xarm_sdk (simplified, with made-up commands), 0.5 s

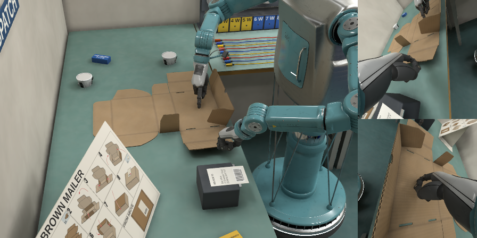R 443 -134 785, -13 -16 -98, 61 76 -21, 0, tips 33 78 94, 29 110 122, 6 40 64. L 472 274 809, -3 6 -100, -53 84 7, 0, tips 33 -78 94, 27 -105 123, 5 -41 64. Base. Camera 915 1273 1753, -21 -78 -59, -96 27 -1
right.set_servo_cartesian([442.7, -133.7, 784.9, -167.9, -0.1, 141.4])
right.set_gripper_position(0)
right.move_thumb(32.6, 77.9, 94.2)
right.move_index(28.7, 110.0, 121.8)
right.move_middle(5.6, 39.9, 63.8)
left.set_servo_cartesian([472.4, 274.1, 809.4, 176.0, 0.4, -147.8])
left.set_gripper_position(0)
left.move_thumb(32.6, -78.2, 94.2)
left.move_index(26.7, -104.9, 122.8)
left.move_middle(5.0, -40.7, 64.0)
base.move(0.0, 0.0, 0.0)

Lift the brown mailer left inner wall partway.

right.set_servo_cartesian([438.5, -139.0, 770.9, -163.9, 0.1, 141.5])
right.move_thumb(33.4, 78.1, 95.0)
right.move_index(28.8, 105.9, 122.7)
right.move_middle(5.5, 39.9, 63.7)
left.set_servo_cartesian([468.9, 237.6, 864.3, 176.0, 0.0, -148.2])
left.move_index(32.6, -117.6, 118.5)
